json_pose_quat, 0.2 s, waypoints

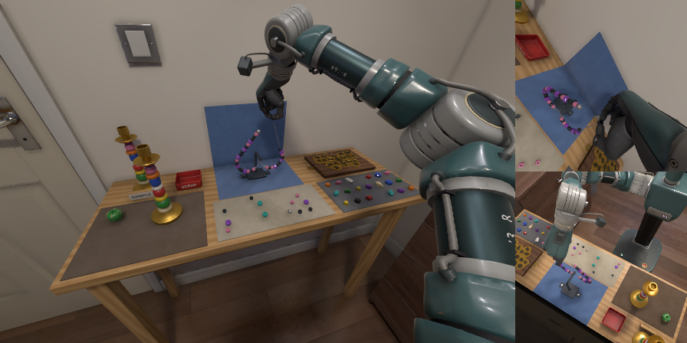R 637 -239 226, -2 -29 -96, 97 24 -9, 1, tips 18 35 106, 19 57 108, 7 45 64, -10 42 57, -22 41 52. Base. Head -18 33. Camera 138 -30 401, 79 -25 -55, -30 -95 0
{"arm": {"position": [0.637, -0.239, 0.226], "rotation": [0.081, 0.606, 0.782, -0.122], "gripper": 0.001, "thumb": [0.018, 0.035, 0.106], "index": [0.019, 0.057, 0.108], "middle": [0.007, 0.045, 0.064], "ring": [-0.010, 0.042, 0.057], "little": [-0.022, 0.041, 0.052]}, "base": [0.000, 0.000, 0.000], "head": [-0.308, 0.583]}

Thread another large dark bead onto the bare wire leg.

{"arm": {"position": [0.639, -0.241, 0.222], "rotation": [0.083, 0.606, 0.782, -0.120], "gripper": 0.000, "thumb": [0.018, 0.038, 0.104], "index": [0.019, 0.054, 0.106], "ring": [-0.010, 0.043, 0.057], "little": [-0.021, 0.041, 0.052]}}
